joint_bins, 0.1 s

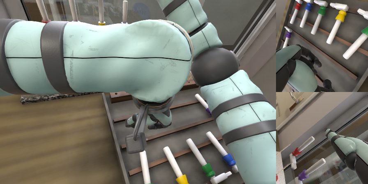R joints 112 42 -31 64 96 -84 21, 741 -65 292, 32 23 -92, 65 65 39, 25, tips 46 87 63, 22 121 81, 3 129 86. L joints 127 22 -68 98 121 -97 30, 420 -141 108, 29 32 -90, 13 92 37, 19, tips 14 -18 90, 14 -61 92, 5 -36 62. Torso joints 72. Base. Head -23 23. Camera 284 -37 377, 63 -36 -69, -36 -92 15

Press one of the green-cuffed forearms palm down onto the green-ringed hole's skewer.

128 128 128 128 128 128 128 79 128 128 128 128 128 128 128 128 128 129 126 127 133 135 131 136 59 128 128 128 128 128 128 128 128 128 128 128 128 128 128 128
